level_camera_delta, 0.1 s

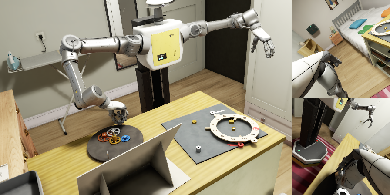R -224 712 1080, 0 100 0, 87 0 49, 12, tips 16 34 134, 26 63 135, 6 62 135, -11 46 60. L 635 550 1430, 0 100 0, -49 0 87, 104, tips 9 10 133, 25 -112 135, 7 -113 135, -11 -113 131. Base. Camera 762, -5 48 88, 99 11 0

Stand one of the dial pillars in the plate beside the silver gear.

R501505499500500500488t498511497i499495499m500494497r500499501 L500500500 B500500500
